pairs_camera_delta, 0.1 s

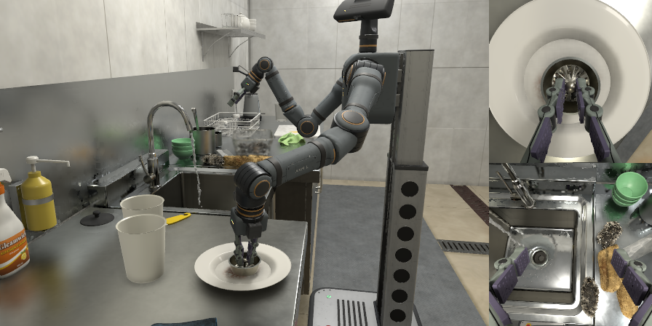R -57 -265 1784, -65 70 29, 17 -23 96, 106. L 1 233 984, -7 85 52, 95 -10 30, 15. Camera 1320, -1 -97 -26

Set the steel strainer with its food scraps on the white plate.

R: position x=+0 y=+0 z=+0 rotation rx=-0.1 ry=+0.0 rz=+0.0 | L: position x=+0 y=+1 z=+0 rotation rx=+0.0 ry=+0.0 rz=-0.1 grip=+16
